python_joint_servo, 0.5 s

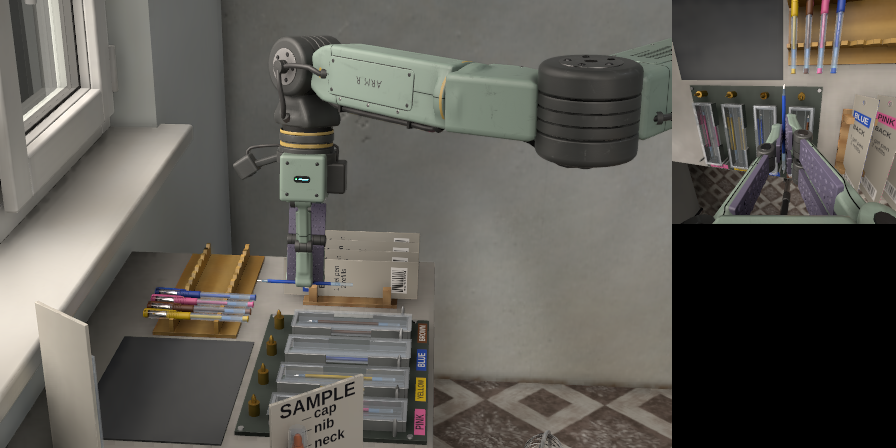R joints -72 93 93 104 96 93 -43, 687 219 86, -3 17 -98, 20 -96 -18, 3. Torso joints 574. Base. Camera 314 1298 633, 27 -88 -39, -96 -30 0
arm.servo_j([-1.263, 1.617, 1.624, 1.809, 1.671, 1.624, -0.750])
arm.gripper.move(0.003)
torso.move(0.574)
base.move(0.000, 0.000, 0.000)

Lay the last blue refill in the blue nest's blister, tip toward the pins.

arm.servo_j([-1.511, 1.518, 1.647, 1.931, 1.655, 1.521, -0.632])
arm.gripper.move(0.000)
